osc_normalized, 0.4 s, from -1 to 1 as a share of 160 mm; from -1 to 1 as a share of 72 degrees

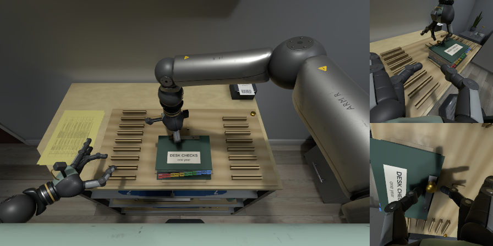R 496 45 116, 0 1 -100, 96 29 1, 38, tips 0 -28 145, 23 102 129, 0 27 147, -23 102 129. L 348 263 172, 66 -69 -30, -72 -69 0, 38, tips 0 29 144, 23 -101 130, 0 -27 147, -23 -102 129. Base. Head 0 55. Camera 126 3 725, 57 0 -82, 0 -100 0

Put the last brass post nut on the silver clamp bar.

[-0.057, -0.131, 0.212, 0.019, 0.000, 0.160, 0.40, 0.000, 0.000, 0.000, 0.000, 0.000, 0.000, 0.000, 0.000, 0.000, 0.000, 0.000, 0.000, 0.000, 0.002, -0.001, 0.000, 0.000, 0.000, 0.40, 0.000, 0.000, 0.000, 0.000, 0.000, 0.000, 0.000, 0.000, 0.000, 0.000, 0.000, 0.000, 0.000, 0.000, 0.000, 0.000, 0.000]
